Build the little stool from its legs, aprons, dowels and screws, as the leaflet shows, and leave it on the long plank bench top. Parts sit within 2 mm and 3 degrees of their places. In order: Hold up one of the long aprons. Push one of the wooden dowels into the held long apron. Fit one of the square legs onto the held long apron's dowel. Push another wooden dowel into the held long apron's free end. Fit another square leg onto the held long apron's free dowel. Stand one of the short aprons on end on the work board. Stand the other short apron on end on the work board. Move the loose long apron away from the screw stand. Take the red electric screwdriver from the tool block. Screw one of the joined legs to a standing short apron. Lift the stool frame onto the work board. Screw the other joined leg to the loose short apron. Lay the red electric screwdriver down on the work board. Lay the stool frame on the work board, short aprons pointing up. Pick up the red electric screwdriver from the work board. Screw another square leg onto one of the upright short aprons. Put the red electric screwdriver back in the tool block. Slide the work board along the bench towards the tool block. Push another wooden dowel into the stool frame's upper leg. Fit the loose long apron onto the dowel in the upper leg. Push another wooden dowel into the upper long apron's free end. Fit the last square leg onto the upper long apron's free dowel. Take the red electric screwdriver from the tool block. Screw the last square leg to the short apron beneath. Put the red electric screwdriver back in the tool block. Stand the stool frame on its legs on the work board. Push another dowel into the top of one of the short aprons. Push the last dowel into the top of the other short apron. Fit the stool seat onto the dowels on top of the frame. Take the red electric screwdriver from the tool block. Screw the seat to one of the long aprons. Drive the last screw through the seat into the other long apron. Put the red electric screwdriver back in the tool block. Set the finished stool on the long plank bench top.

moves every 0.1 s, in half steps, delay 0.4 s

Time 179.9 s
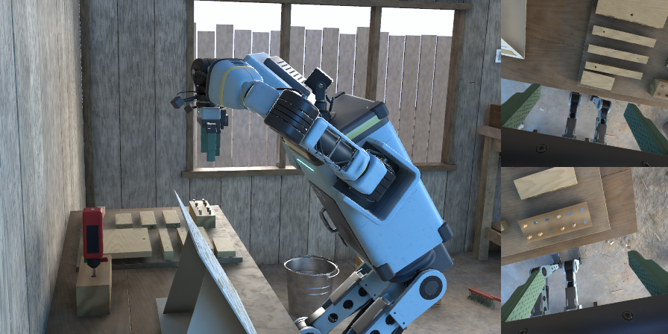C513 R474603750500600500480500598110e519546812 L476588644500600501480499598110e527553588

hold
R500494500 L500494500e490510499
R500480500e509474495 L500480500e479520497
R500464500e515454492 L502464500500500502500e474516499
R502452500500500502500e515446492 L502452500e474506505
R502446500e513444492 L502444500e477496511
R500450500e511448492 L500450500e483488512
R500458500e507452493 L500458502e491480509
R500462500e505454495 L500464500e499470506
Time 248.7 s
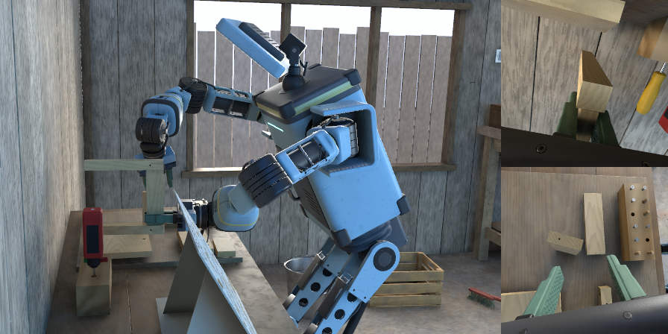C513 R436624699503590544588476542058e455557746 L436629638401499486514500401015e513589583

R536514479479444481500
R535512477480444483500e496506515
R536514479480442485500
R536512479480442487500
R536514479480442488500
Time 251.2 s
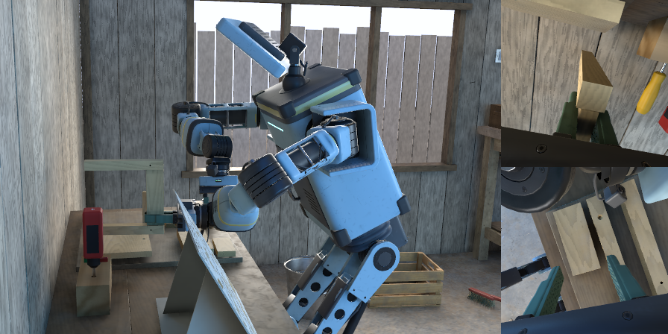C513 R483640670505595468401501487058e450577758 L436629638401499486514500401015e513589583

R502540500
R502550500
R500548498
R500546500
R500538500e502516498
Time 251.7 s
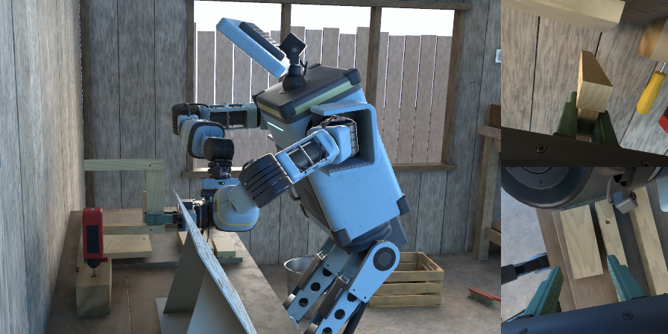C513 R484645669506594467402500481058e451581757 L436629638401499486514500401015e513589583

R500526500
hold
R500500500
R500500500500500500480
hold
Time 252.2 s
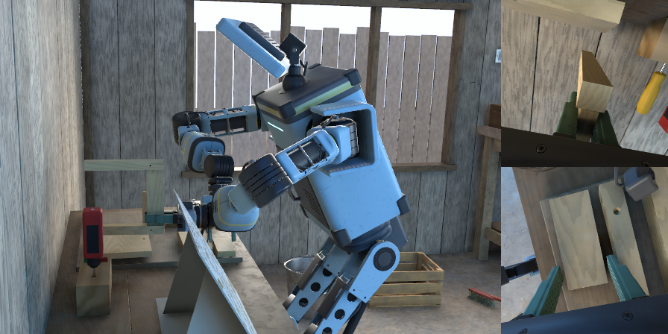C513 R484655669506594467402500481058e451586757 L436629638401499486514500401015e513589583

hold
hold
hold
hold
hold
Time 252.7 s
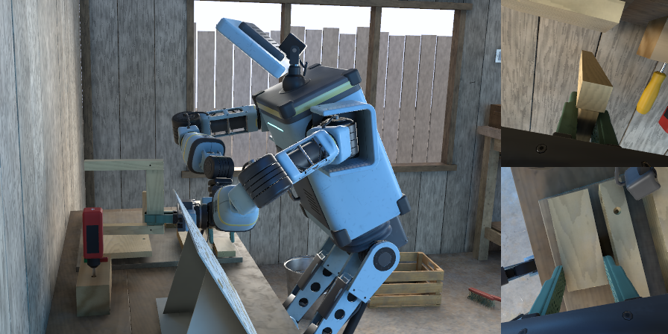C513 R484655669506594467402500481049e451586756 L436629638401499486514500401015e513589583

R500472500
R498444502498504498500
R491420511497518490500
R483414520494532483500 L501500496
R477414527491544477500 L505500477
R474420530490550473500 L510500454e544498470
R473422528488554471500 L515498444e560502464
R474426530490552469500 L513498448
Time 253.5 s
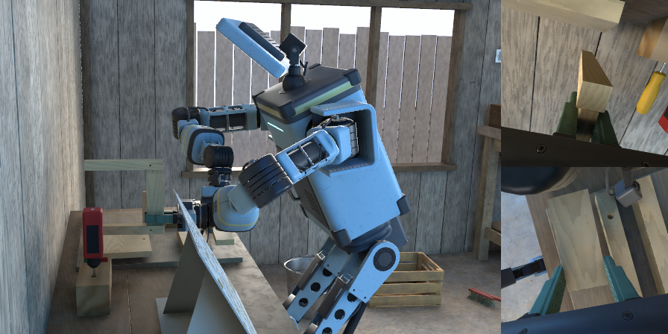C513 R483645670507593465401502487049e450581759 L436629638401499486514500401015e513589583

R470430532490552467500 L508498469
R469434536491550465500
R465448543491548465500e514494577
R460462548493548463500e519500582
R456476552493548461500e525512585
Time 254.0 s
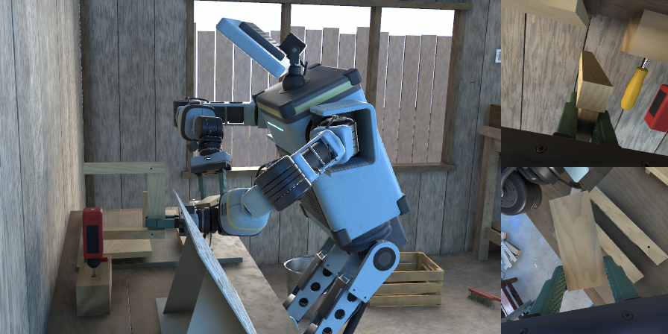C513 R477623678510587452409527530049e449576778 L438629627401499486514500401015e524588576

R451484557492546459500e532518587
R450492561492544459500
R448496563494544456500
R448498563494542456500
R448496563494542454500
